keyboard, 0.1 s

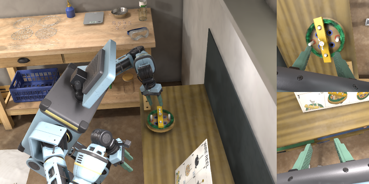R -114 1178 930, 50 86 0, 0 0 -100, 54. L 21 1202 1361, 23 97 -11, -86 25 43, 55. Camera 1375, -4 63 77, 100 6 0

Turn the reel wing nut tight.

L> a7 r7 w3 k2 q2 l2
